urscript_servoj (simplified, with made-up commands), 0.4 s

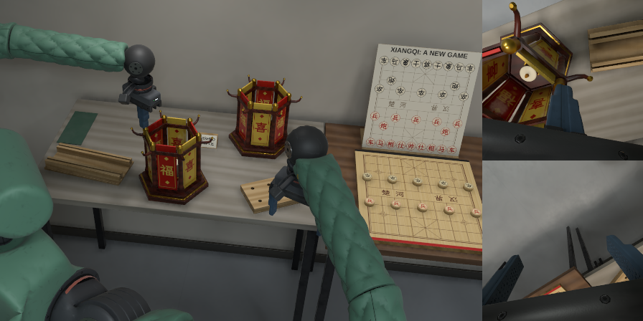R joints 150 79 -121 127 -65 106 -131, 498 -434 299, 0 -1 -100, 0 100 -1, 110. L joints 122 43 -110 112 112 -84 56, 690 155 219, 1 -1 -100, 13 99 0, 0. Torso joints 462. Base. Camera -432 -790 1256, 68 37 -63, 51 -86 4
right: servoj([2.6191, 1.3744, -2.1187, 2.2199, -1.1301, 1.8477, -2.2902])
right: rq_move(0)
left: servoj([2.1321, 0.7586, -1.9210, 1.9534, 1.9546, -1.4636, 0.9757])
left: rq_move(255)
set_torso([0.462])
set_base([0.000, 0.000, 0.0000])

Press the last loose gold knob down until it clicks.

right: servoj([2.6238, 1.3780, -2.1154, 2.2214, -1.1272, 1.8527, -2.2893])
left: servoj([2.1551, 0.7491, -1.8985, 1.9506, 1.9864, -1.4953, 1.0219])
set_torso([0.461])
